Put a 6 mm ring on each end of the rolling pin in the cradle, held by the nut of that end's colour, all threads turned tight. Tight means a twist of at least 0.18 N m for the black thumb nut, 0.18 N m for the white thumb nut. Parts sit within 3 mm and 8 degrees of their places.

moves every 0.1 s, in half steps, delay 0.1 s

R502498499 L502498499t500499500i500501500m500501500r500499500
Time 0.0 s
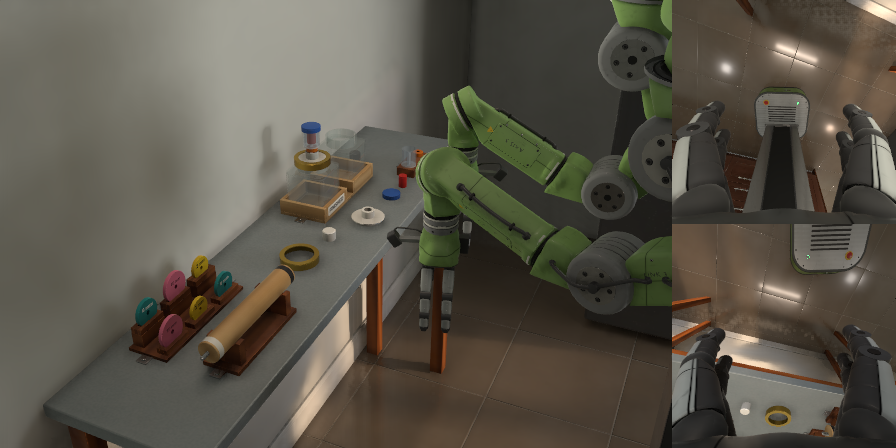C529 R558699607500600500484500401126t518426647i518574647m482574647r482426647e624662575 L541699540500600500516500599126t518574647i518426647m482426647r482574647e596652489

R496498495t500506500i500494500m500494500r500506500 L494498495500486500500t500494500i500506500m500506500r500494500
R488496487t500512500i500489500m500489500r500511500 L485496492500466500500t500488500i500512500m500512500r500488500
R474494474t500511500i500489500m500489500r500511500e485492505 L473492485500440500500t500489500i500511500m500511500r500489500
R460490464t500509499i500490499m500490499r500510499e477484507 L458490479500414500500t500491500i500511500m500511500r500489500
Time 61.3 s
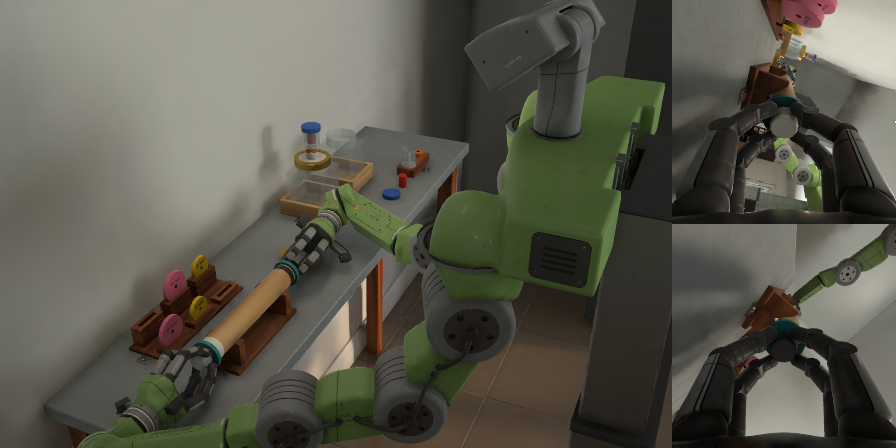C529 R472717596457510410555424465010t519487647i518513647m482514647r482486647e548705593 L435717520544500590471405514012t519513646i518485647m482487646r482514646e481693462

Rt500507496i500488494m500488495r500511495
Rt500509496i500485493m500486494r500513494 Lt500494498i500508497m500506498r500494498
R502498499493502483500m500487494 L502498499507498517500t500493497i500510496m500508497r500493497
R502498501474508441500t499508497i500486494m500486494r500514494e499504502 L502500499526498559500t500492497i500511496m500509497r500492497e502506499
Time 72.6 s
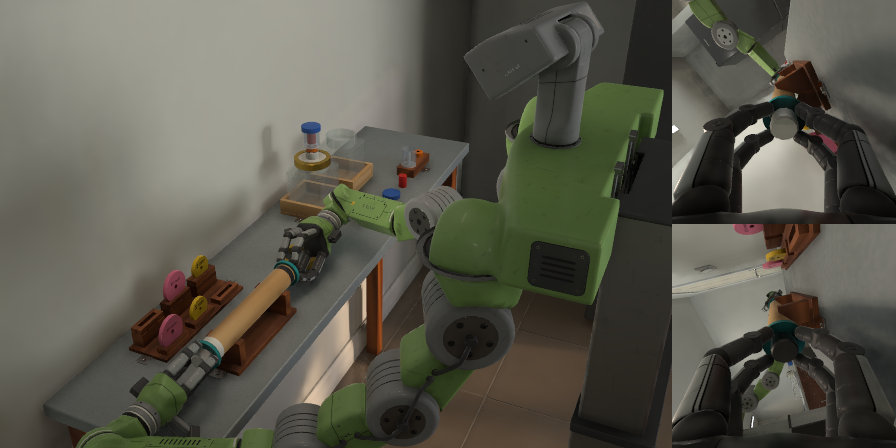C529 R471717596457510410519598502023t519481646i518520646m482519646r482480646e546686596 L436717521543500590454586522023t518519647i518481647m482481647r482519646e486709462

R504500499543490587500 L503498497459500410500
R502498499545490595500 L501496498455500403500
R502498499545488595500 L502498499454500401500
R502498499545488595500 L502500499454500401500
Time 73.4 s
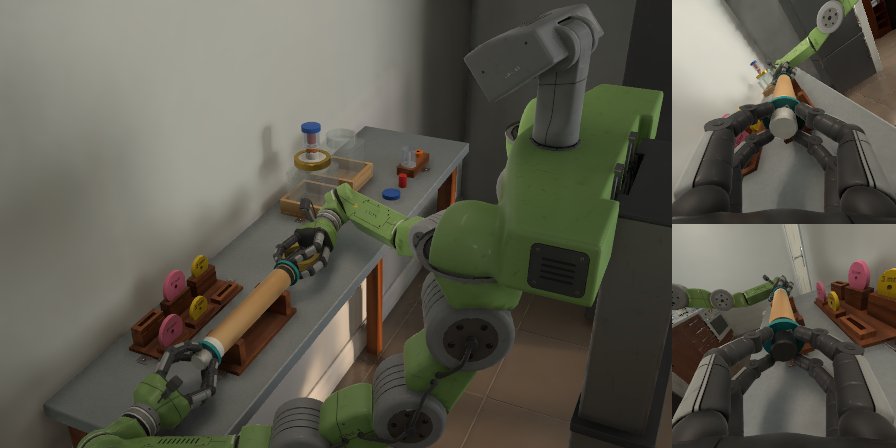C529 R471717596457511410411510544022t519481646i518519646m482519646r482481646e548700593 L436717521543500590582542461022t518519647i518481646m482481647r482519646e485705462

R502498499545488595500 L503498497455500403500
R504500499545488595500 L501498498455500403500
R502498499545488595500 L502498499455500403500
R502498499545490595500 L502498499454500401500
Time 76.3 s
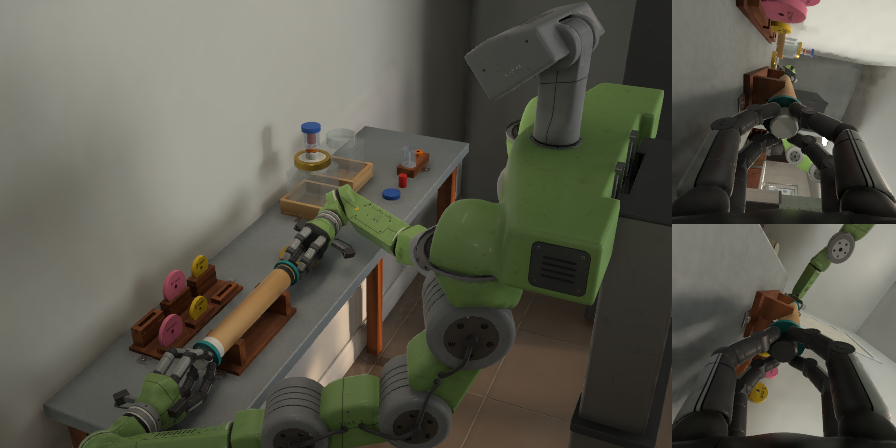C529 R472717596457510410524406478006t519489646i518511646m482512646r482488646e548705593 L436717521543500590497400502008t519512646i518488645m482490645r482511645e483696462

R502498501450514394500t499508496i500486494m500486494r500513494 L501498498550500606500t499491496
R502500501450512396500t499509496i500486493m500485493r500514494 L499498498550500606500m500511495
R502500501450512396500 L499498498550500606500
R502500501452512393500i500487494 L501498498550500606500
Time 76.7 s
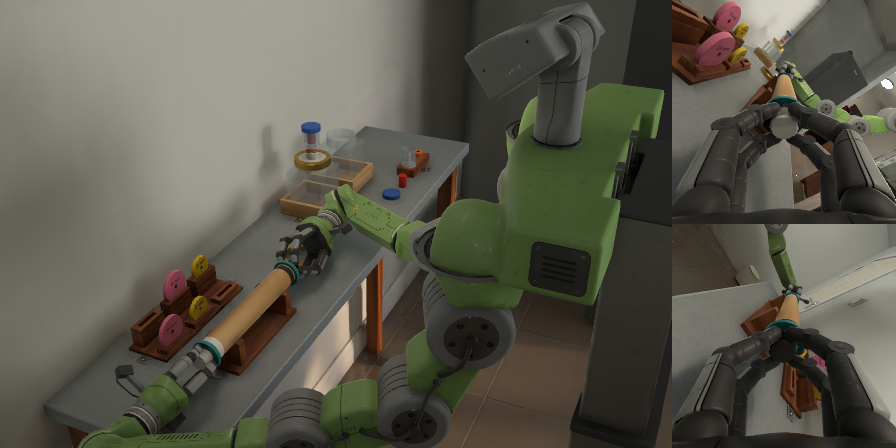C529 R471717596457510410441422520003t519490645i518509645m482511646r482488646e548701593 L436717521543500590573442465007t519511646i518488645m482491645r482510645e484702462

R502500501452512393500 L501498498550500604500
R502500501452512393500 L501498498550500604500
R504500501452514393500 L501498498550500606500
R504500501452514393500 L501498498550500606500
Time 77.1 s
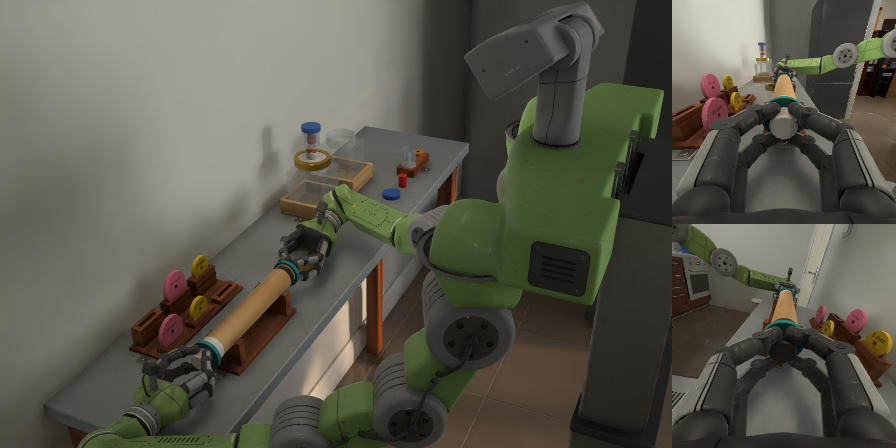C529 R471717596457510410410486541002t519491645i518509645m482511646r482487646e547697594 L436717521543500590589514457007t519511646i518488645m482491645r482510645e485705462

R504500501452512395500e497484505 L501498498550500606500e496502499
R504500501452512395500 L501498498550500606500
R504500501452512395500e499500502 L503498497548500607500e496498499
R504498501450512394500 L503498497548500607500
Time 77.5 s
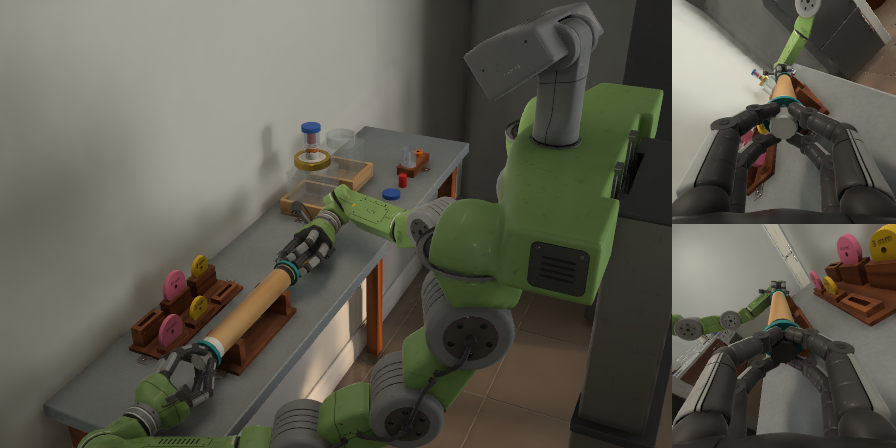C529 R471717596457510410436567538001t519492644i518509645m482511646r482488646e547692594 L436717521543500590547585478007t519511645i518488645m482491645r482510645e485707462

R504498501455512403500 L503498497545500597500
R504498501462510413500 L503498497540500586500
R504498501464508421500 L503498497538500578500i500515494
R502498501465510423500e496484507 L503500497535500577500e498514501
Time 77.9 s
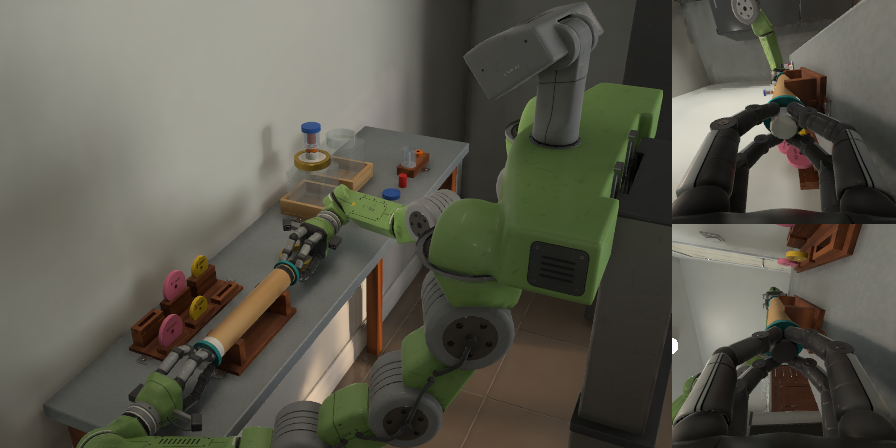C529 R471717595457510410498599512002t519491645i518509645m482511646r482490645e546688595 L435717521543500590481598509007t520510645i518488645m482494644r482509644e485708462

R504500501475508443500e508548491 L503500495525500557500e500510500
R504502501488504472500 L503500495512500528500
R505502503497502490500 L503502495
hold
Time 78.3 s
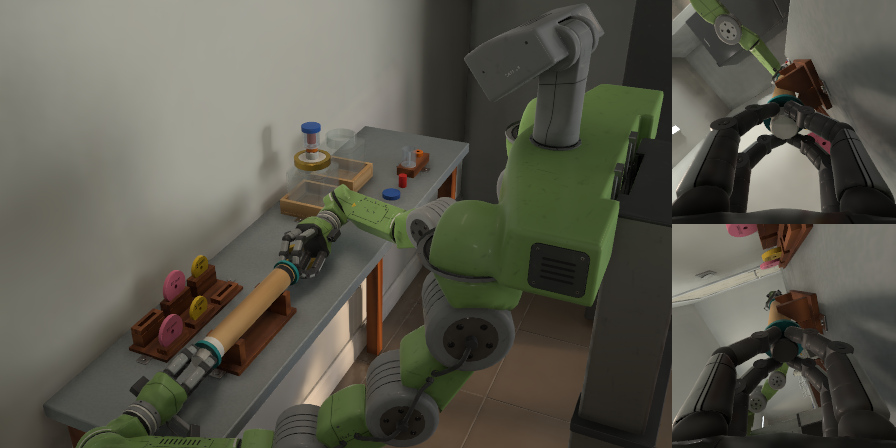C529 R471717595458509410529596496003t519490645i518509646m482510645r482491645e546692594 L436717522543500590451584523003t521507644i518488645m482497643r482509645e485709462

R501498498500500500500 L501498498500500500500
hold
R502498499
hold
hold
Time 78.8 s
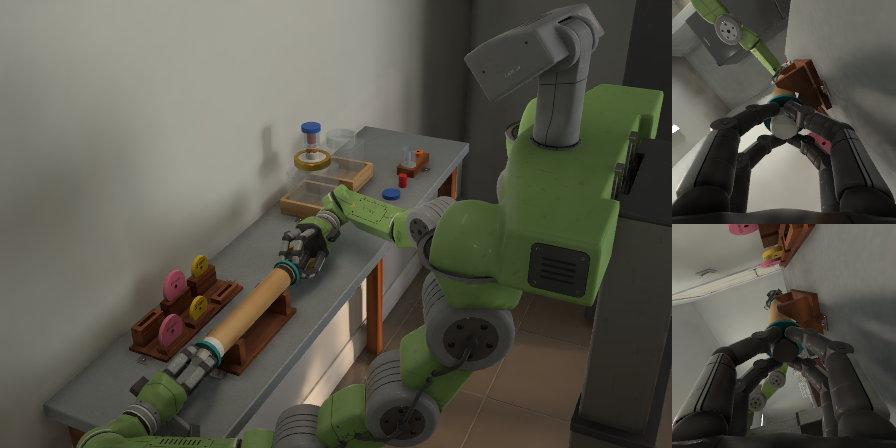C529 R471716595458509410528596497003t519490645i518509646m482510645r482491644e546692595 L435717522543500590452585523003t521507644i518488645m482497643r482509645e485709462

R501498498500500500500 L501498498500500500500
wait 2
Lm500504497
Rt500507497m500488495r500510496 Lt498497498i500513494m500503497r500491495
Rt500502499i500494497m500495497r500504498 Lt498502500i500507497m500497500r500497498
Rt500494501i500505500m500504500r500494501 Lt498509502i500498500m500487503r500507501
Rt499490501i500510501m500510501r500489502 Lt498512503i500493501m500482504r500512502
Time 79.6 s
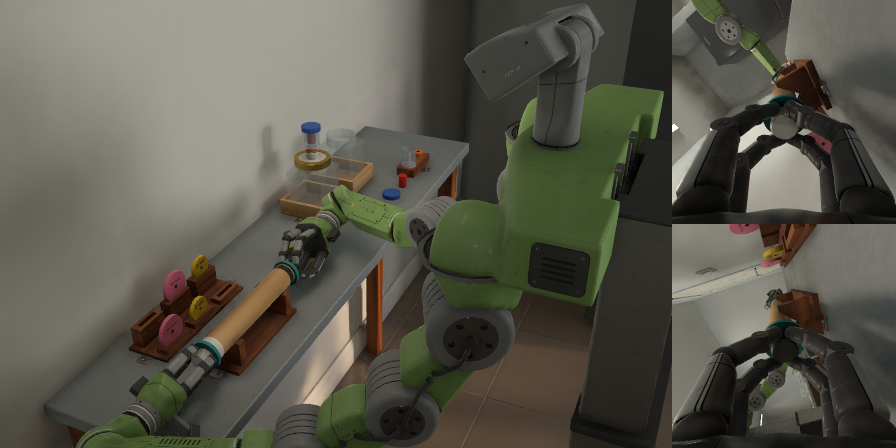C529 R471716595458509410527596497003t519490645i518509646m482510645r482491645e546692595 L435717522543500590453585523004t521507644i518488645m482497642r482509644e485709462

Rt499490501i500512501m500510501r500488502 Lt497513503i500492501m500481504r500511502
Rt500494501i500511502m500509502r500490502 Lt498510502m500487503
Rt500498501i500506501m500504501r500497501 Lt499503501i500497501m500496501r500502501
Ri500501500m500500501 Lm500501500
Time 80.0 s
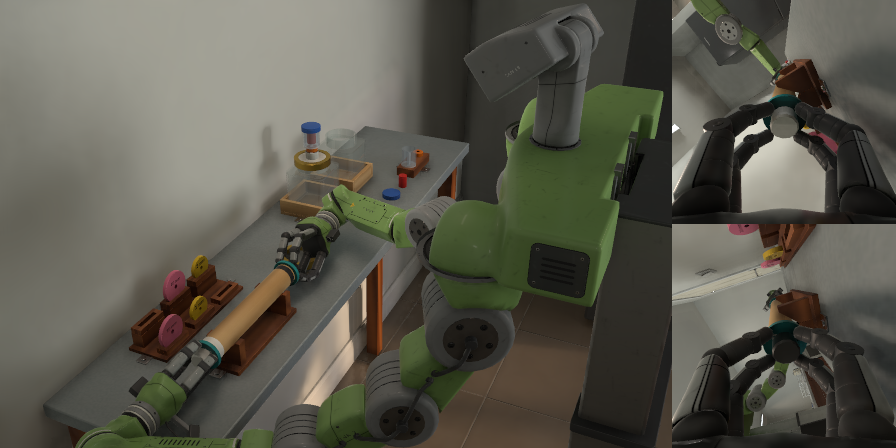C529 R471716595458509410528596497026t518480646i518521647m482521647r482480646e546692595 L435717521543500590452585523026t518522647i518480646m482477647r482521646e485709462

R504498499i500498500m500499500 Lt500498499i500501500
Li500501500m500502500r500499500
hold
Lm500501500
hold
R502498501 L501498498
R507498510501502496500 L499500488501500502500
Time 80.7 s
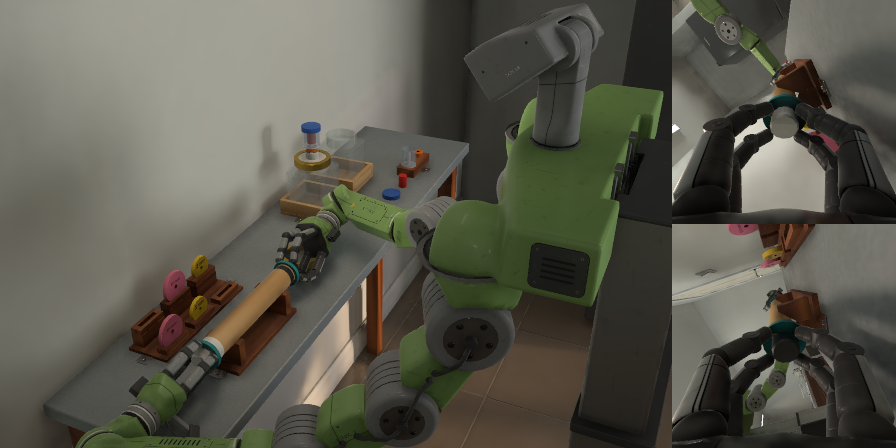C529 R471716595458509410528596497024t518480647i518520647m482521647r482480647e546692595 L435717521543500590452585523024t518520646i518480647m482480647r482520647e485709462

R513496521501504496500 L495498476
R516488526503502503500 L491490471498500494500
R514472525510498518500e503494516 L492476473490500482500
R509448516521494542500 L494450481479500458500
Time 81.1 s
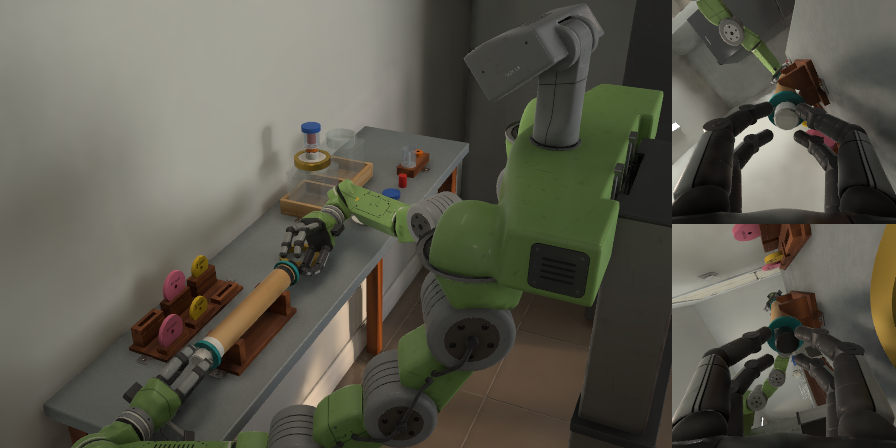C529 R474714601457510410524597500024t518480647i518520647m482521647r482480647e547690597 L433714516543500590457588521024t518520646i518480647m482480647r482520647e483707460

R507430510529492564500 L499430488471500436500
R508422506534492573500 L500420492466502427500
R507424504534492571500 L500420494466502429500
R503436503528492559500 L501434496474500439500
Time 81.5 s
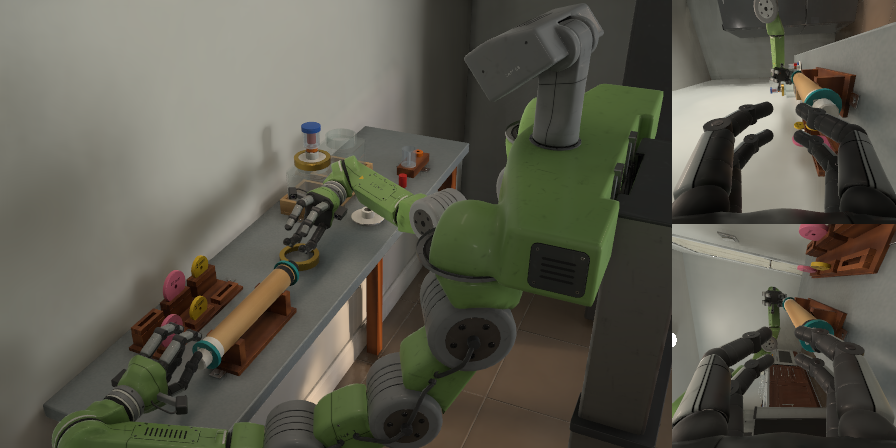C529 R475698603456511411473593524024t518480647i518520647m482521647r482480647e549688597 L432698514543501590506600496024t518520646i518480647m482480647r482520647e482703459

R502454501519494542500 L501452498481500456500
R502476499509496522500 L501476498491500478500
R502492499
hold
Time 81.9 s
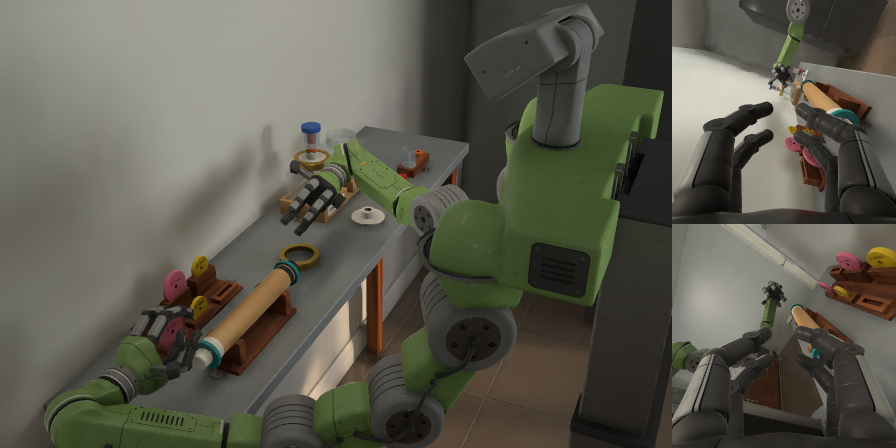C529 R475692603457511410455583532024t518480647i518520647m482521647r482480647e548686597 L432692514543500590526596488024t518520646i518480647m482480647r482520647e482702459

L502498499500500500500
hold
hold
hold
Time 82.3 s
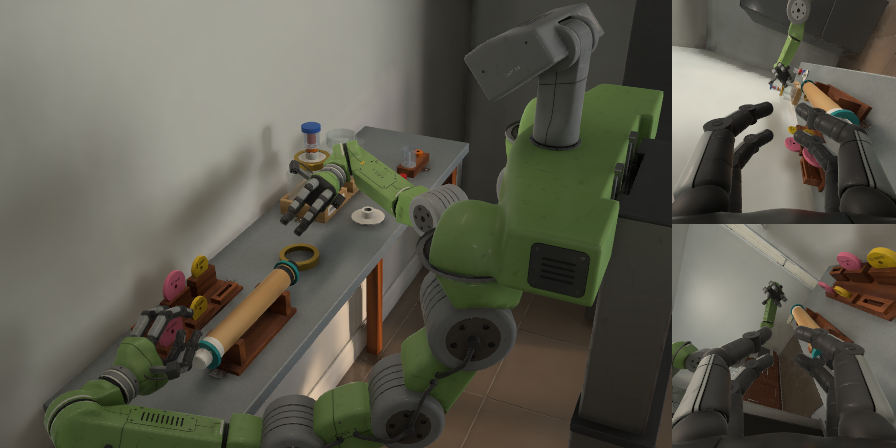C529 R475692603457510410455584531024t518480647i518520647m482521647r482480647e548686598 L432692514543500590526596488024t518520646i518480647m482480647r482520647e482702459

hold
hold
hold
hold
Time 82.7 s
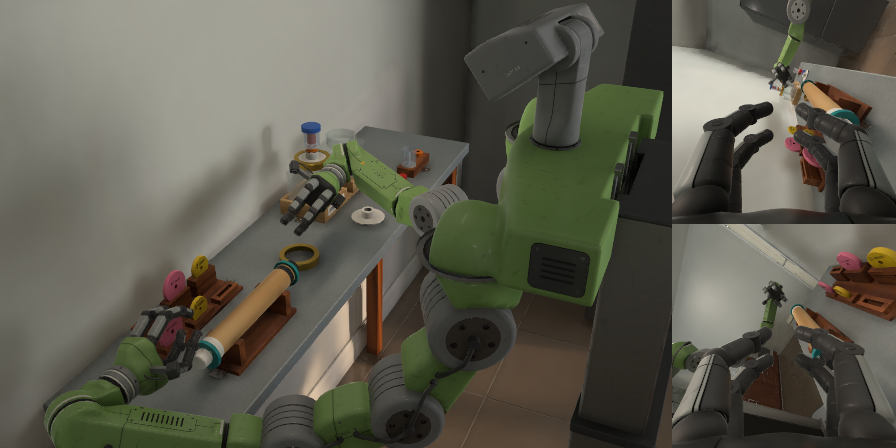C529 R475692603457510410455584531024t518480647i518520647m482521647r482480647e548686598 L432692514543500590526596488024t518520646i518480647m482480647r482520647e482702459

hold
hold
hold
hold
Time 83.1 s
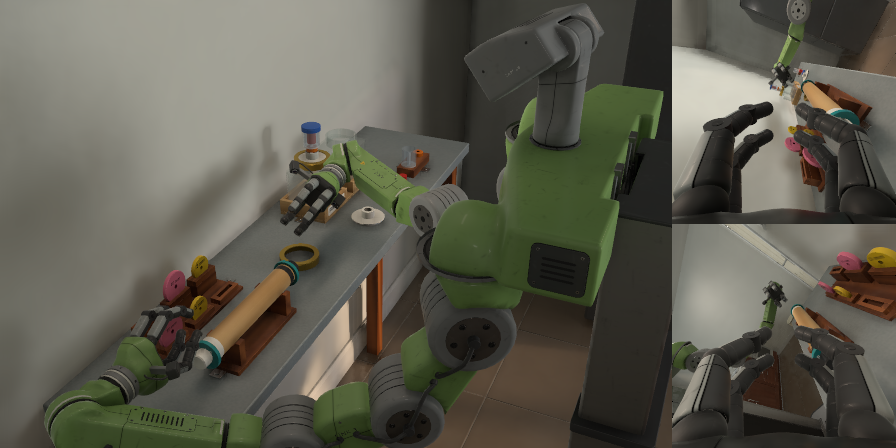C529 R475692603457510410455584531024t518480647i518520647m482521647r482480647e548686598 L432692514543500590526596488024t518520646i518480647m482480647r482520647e482702459

done
